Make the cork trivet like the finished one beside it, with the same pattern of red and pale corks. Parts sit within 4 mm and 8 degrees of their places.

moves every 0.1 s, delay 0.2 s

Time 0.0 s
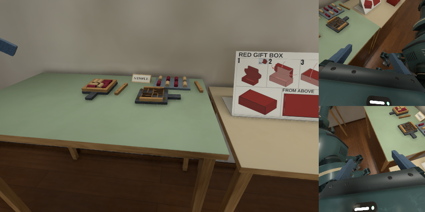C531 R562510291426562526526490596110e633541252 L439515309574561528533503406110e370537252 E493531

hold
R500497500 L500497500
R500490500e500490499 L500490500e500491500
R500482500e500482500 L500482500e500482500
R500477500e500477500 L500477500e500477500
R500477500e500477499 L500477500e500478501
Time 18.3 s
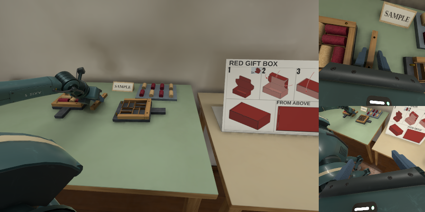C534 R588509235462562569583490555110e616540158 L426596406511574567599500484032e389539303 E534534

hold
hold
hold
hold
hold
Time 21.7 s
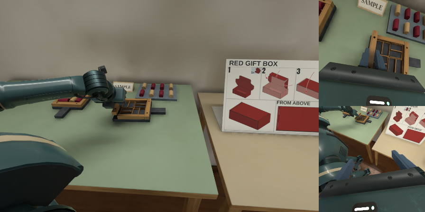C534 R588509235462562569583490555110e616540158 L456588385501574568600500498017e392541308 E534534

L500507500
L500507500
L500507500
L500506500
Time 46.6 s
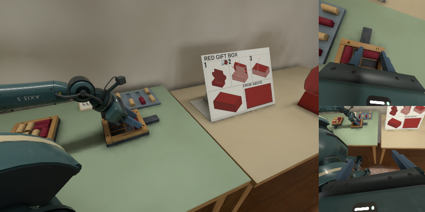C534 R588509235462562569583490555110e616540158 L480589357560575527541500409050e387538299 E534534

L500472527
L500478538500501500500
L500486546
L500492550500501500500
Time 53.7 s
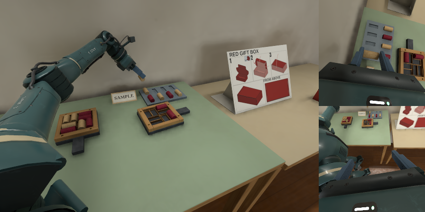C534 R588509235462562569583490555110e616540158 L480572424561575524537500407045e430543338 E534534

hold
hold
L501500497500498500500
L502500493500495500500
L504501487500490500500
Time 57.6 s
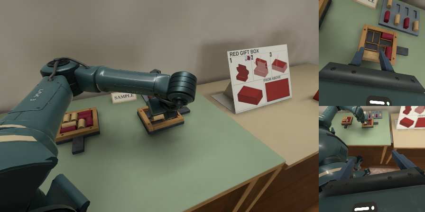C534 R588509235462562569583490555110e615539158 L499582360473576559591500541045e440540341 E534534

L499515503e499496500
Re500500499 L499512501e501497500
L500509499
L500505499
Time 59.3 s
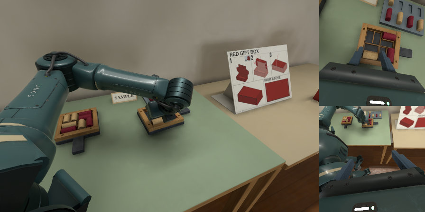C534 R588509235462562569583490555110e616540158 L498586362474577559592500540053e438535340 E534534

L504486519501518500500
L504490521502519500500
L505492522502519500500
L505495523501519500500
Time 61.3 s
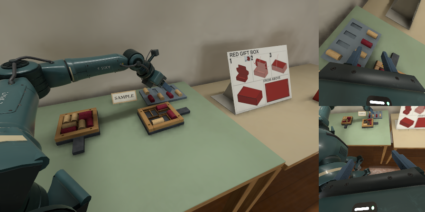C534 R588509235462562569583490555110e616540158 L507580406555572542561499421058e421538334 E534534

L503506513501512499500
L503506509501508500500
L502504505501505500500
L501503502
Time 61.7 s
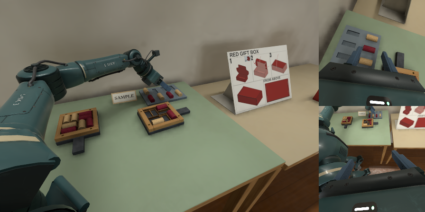C534 R588509235462562569583490555110e616540158 L509583414564571528541499409058e429543338 E534534

L500501501500501500500
hold
hold
hold
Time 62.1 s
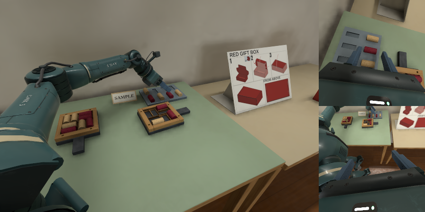C534 R588509235462562569583490555110e616540158 L509584415565571526538499408058e431543338 E534534

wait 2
L505503503
L510508505
L514515506
L513519505
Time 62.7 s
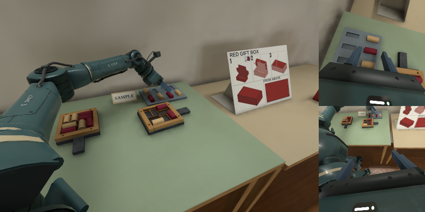C534 R588509235462562569583490555110e616540158 L511586416565571526538499408058e433544339 E534534

L508517504501500500500
L503511502
L500505501
L500502500
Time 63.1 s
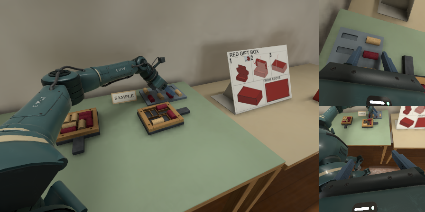C534 R588509235462562569583490555110e616540158 L515592417565571527538500407058e437546340 E534534

hold
L500500500500500500482
hold
hold
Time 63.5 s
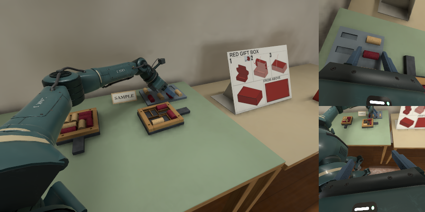C534 R588509235462562569583490555110e616540158 L515593417565571527538500407055e437547340 E534534

hold
hold
L500500500500500500494
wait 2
L500493499
L499485498
L495473492
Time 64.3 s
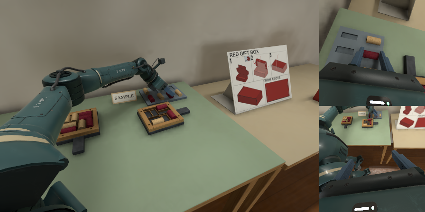C534 R588509235462562569583490555110e616540158 L515592417565571527538500407045e437547340 E534534

L490465484
L481466471499499501500
L474474460
L470486453499499501500
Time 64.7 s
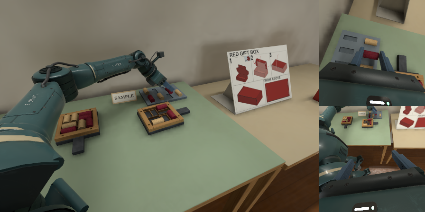C534 R588509235462562569583490555110e616540158 L512581413565571527538500408045e428541337 E534534

L469496451
L469503450499499500500
L469506451499499500500
L472510456
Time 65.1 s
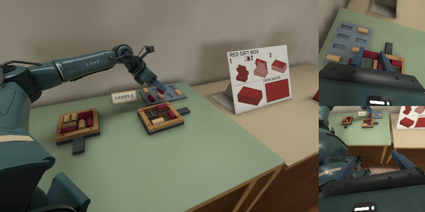C534 R588509235462562569583490555110e616540158 L500576393564572528540500408045e407541325 E534534

L477513464
L485512476499500500500
L491510485
L495506492
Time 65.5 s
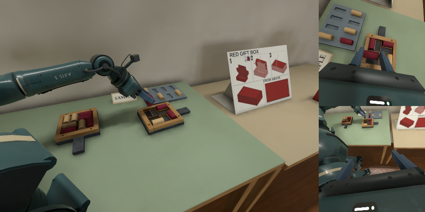C534 R588509235462562569583490555110e616540158 L490579378564572528541500409045e397542315 E534534

L497503497500500501500
L499501499
hold
hold
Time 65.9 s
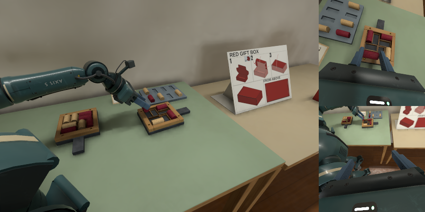C534 R588509235462562569583490555110e616540158 L487582374563572528541499409045e394543312 E534534

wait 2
L504502502
L508505503500499499500
L508511503
L505515502
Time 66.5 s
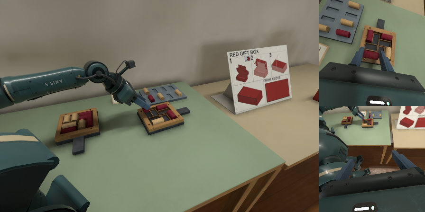C534 R588509235462562569583490555110e616540158 L488582374563572528541500409045e394543312 E534534

L502515502
L501512501
L500508500
L500505500
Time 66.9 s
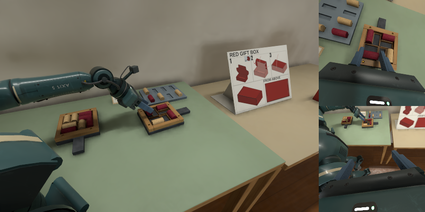C534 R588509235462562569583490555110e616540158 L490587375563572529542499409045e396543314 E534534

L500503500
hold
hold
L500502500500500500510
L500502500500500500505
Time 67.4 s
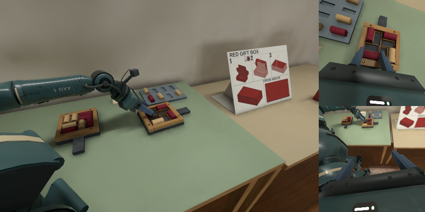C534 R588509235462562569583490555110e616540158 L490589375563572529542499409045e396543314 E534534

hold
hold
L500496500
L500489501
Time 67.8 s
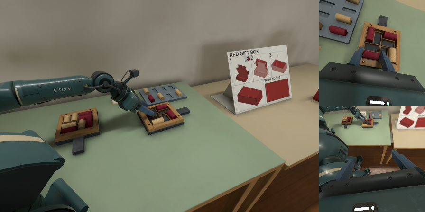C534 R588509235462562569583490555110e616540158 L490590375563572529542499409050e396543314 E534534

L498480507500500500508
L496472517
L493472530
L490480542500501500500
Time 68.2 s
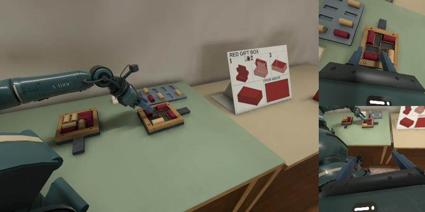C534 R588509235462562569583490555110e616540158 L490584377563572529542499409057e396543314 E534534

Re499500500 L488490550500502500500e519494520
L488498553
L487503554501501500500
L487509554501501500500
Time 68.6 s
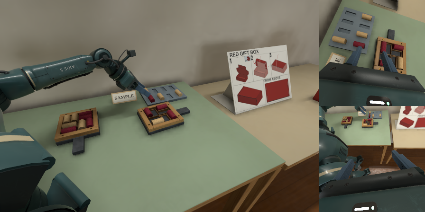C534 R588509235462562569583490555110e616540158 L486577394564572527540499408058e402542320 E534534

L488511550
L490514543
L492514532500500500500
L494512521
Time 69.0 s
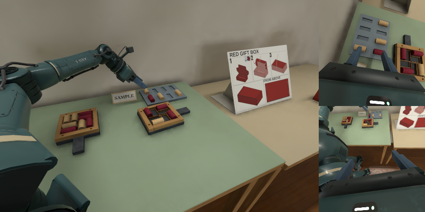C534 R588509235462562569583490555110e616540158 L481580416565571527538499408058e415541331 E534534

L496508512
L498504506
hold
hold
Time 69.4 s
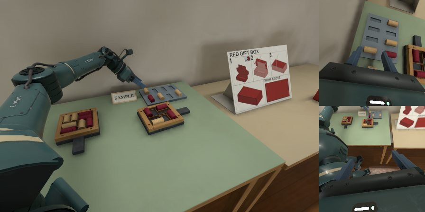C534 R588509235462562569583490555110e616540158 L478584424565571526538499408058e425543336 E534534

hold
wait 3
L506503502500501500500
L511507505
L514514506500501501500
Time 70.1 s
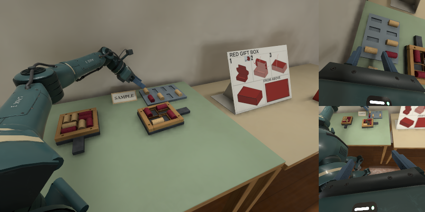C534 R588509235462562569583490555110e616540158 L478585424565571527538500408058e425543336 E534534

L512519505
L508517503
L504511502
L501505501
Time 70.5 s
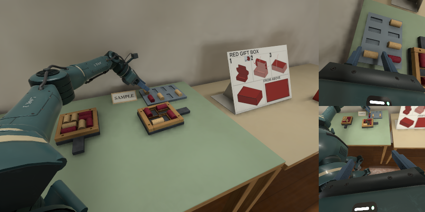C534 R588509235462562569583490555110e616540158 L484591426564572526537500407058e432546339 E534534

hold
hold
L500500500500500500482
hold
hold
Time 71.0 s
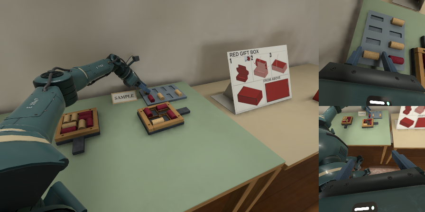C534 R588509235462562569583490555110e616540158 L484593426565572526537500407058e433547339 E534534

hold
hold
hold
L500500499500500500494
hold
